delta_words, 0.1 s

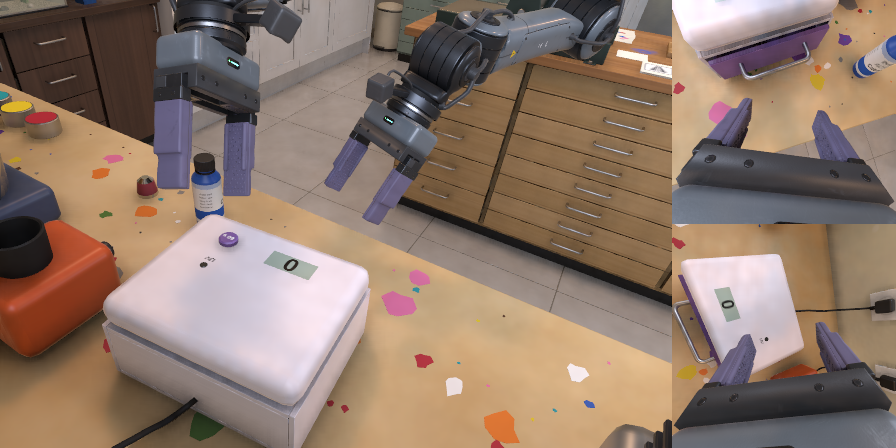R -104 242 382, 3 80 -60, -45 -53 -72, 80. L 50 349 532, -48 82 -32, -56 0 83, 80. Camera 454, 4 60 80, 100 -7 0

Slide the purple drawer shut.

done
